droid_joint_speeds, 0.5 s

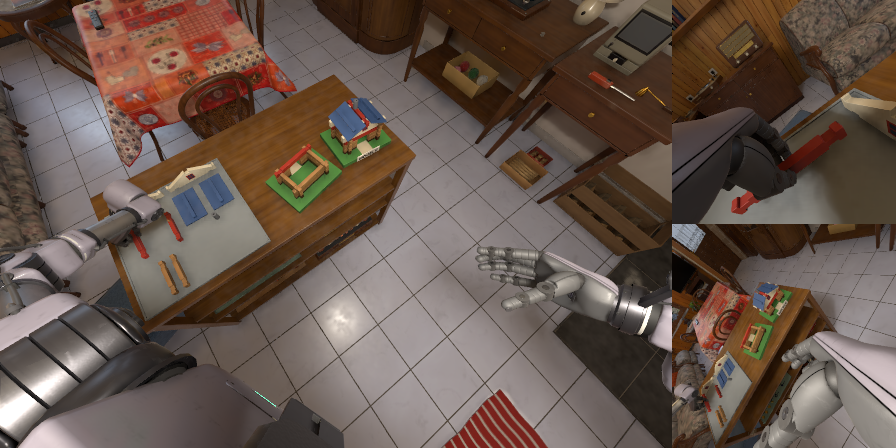R joints -35 128 120 12 36 167, 399 -174 427, -50 80 -33, 77 24 -59, 96, tips 15 -12 123, 26 105 124, 5 106 125, -16 106 122, -40 102 103. L joints -32 62 73 46 -83 147, 91 758 57, -6 4 -100, 90 -42 -7, 8, tips 15 -36 124, 22 -60 125, 5 -59 125, -11 -40 62, -27 -38 56. Torso joints 770. Base. Head 30 69. Camera 208 28 837, 31 18 -93, 50 -87 0

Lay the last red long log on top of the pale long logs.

[0.00, 0.00, 0.00, 0.00, 0.00, 0.00, 0.00, 0.000, 0.000, 0.000, 0.000, 0.000, 0.000, 0.000, 0.000, 0.000, 0.000, 0.000, 0.000, 0.000, 0.000, 0.000, 0.20, -0.13, 0.72, -0.46, -0.53, -0.05, 1.00, 0.000, 0.000, 0.000, 0.000, 0.002, 0.000, 0.000, 0.000, 0.000, 0.000, -0.002, -0.008, 0.000, -0.002, -0.007, 0.000, 0.000, 0.000, 0.000, 0.00, 0.00]
